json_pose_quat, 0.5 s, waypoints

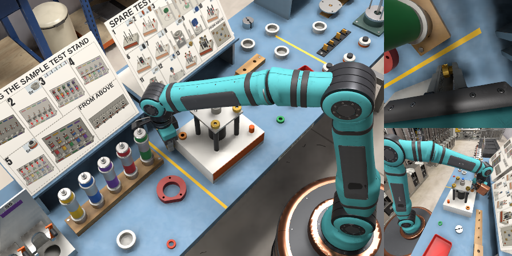R 690 158 25, -8 3 -100, 83 -55 -9, 20. Camera 134 782 1216, 35 -49 -80, -86 -50 -7
{"arm": {"position": [0.690, 0.158, 0.025], "rotation": [0.032, -0.880, -0.472, 0.031], "gripper": 0.020}}

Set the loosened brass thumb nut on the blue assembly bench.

{"arm": {"position": [0.686, 0.163, 0.143], "rotation": [0.031, -0.876, -0.480, 0.031], "gripper": 0.000}}
